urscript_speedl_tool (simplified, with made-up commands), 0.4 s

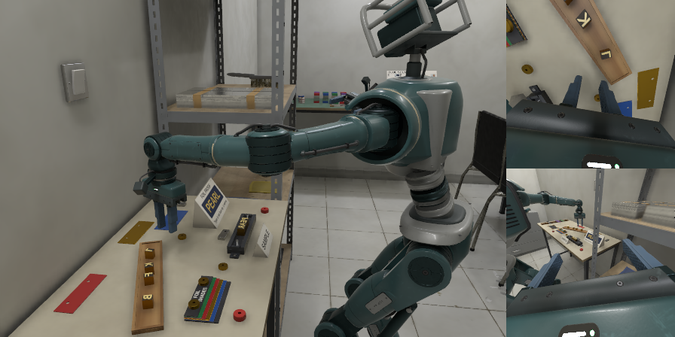R 349 248 1508, -77 7 -63, -63 -26 74, 110. L -223 446 898, 0 100 1, -80 -1 60, 32. Base. Camera 534, 0 31 95, 100 1 0

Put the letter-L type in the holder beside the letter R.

right: speedl(in_tool([0.000, 0.000, 0.000, 0.00, 0.00, 0.00]), a=5)
right: rq_move(0)
left: speedl(in_tool([0.087, 0.050, 0.037, 0.00, -0.01, -1.09]), a=5)
left: rq_move(180)
set_base([0.000, 0.000, 0.000])
